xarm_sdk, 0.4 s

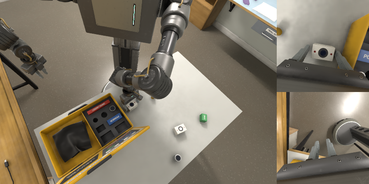R 319 -421 149, 0 0 -100, -97 25 0, 24. L 367 129 37, 20 22 -96, 73 -68 0, 86. Camera 720 153 875, -48 0 -88, -15 98 9
right.set_servo_cartesian([318.9, -420.9, 148.9, -179.9, 0.3, -104.7])
right.set_gripper_position(183)
left.set_servo_cartesian([366.8, 129.1, 36.5, -179.7, -17.2, 47.1])
left.set_gripper_position(663)

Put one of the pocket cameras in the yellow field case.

right.set_servo_cartesian([319.0, -420.7, 148.9, -179.9, 0.3, -104.7])
left.set_servo_cartesian([367.2, 129.9, 36.4, -180.0, -16.7, 47.1])
left.set_gripper_position(368)
